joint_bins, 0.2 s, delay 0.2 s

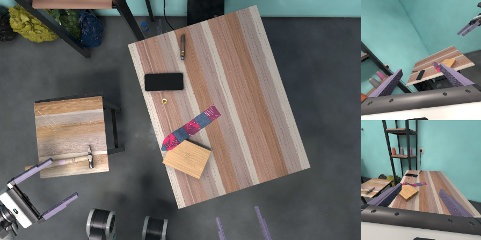R joints -15 33 66 129 -83 82 -21, 382 -416 809, 87 40 -29, 39 -92 -11, 128. L joints 23 35 18 141 -98 77 -22, 426 159 905, 65 -74 -17, -73 -56 -38, 128. Torso joints 70. Camera 615 -193 1933, 5 2 -100, 15 -99 -1

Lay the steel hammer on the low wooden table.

129 129 128 128 128 128 129 255 131 129 127 128 129 129 130 255 114
